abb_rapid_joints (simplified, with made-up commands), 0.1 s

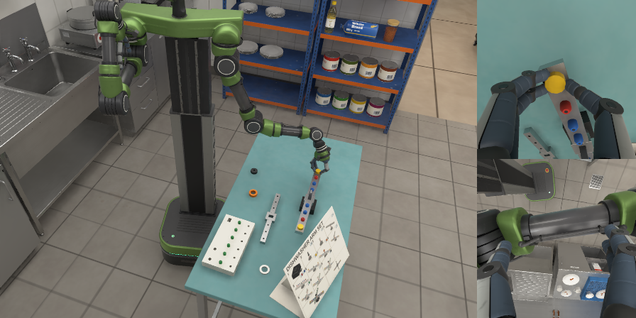R joints -4 81 128 -3 111 2, 253 -201 1659, 0 0 -100, 100 0 0, 126, tips 0 -75 146, 12 74 147, -12 74 147. L joints 94 17 68 31 -58 126, 93 756 947, 0 0 -100, 64 77 -1, 20, tips 0 19 144, 12 -17 146, -12 -18 146. Torso joints 844. Base. Camera 1689 402 2451, -73 -5 -68, -9 100 3
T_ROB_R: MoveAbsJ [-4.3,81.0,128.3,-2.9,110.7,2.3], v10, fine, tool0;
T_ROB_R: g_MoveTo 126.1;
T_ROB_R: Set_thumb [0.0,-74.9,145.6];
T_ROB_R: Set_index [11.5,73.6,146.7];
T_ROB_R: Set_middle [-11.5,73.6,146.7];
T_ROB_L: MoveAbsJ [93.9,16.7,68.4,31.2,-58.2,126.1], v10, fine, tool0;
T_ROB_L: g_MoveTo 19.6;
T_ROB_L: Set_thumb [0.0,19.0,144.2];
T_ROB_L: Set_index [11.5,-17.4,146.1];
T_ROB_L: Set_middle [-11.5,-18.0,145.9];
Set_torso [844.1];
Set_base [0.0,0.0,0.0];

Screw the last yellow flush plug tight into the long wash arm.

T_ROB_R: MoveAbsJ [-4.1,81.0,128.3,-2.8,110.7,2.1], v10, fine, tool0;
T_ROB_L: MoveAbsJ [93.9,16.5,69.1,31.0,-58.3,126.7], v30, fine, tool0;
T_ROB_L: g_MoveTo 18.3;
T_ROB_L: Set_thumb [0.0,20.0,144.2];
T_ROB_L: Set_index [11.5,-18.4,146.1];
T_ROB_L: Set_middle [-11.5,-19.0,145.9];
Set_base [-0.2,0.1,0.0];
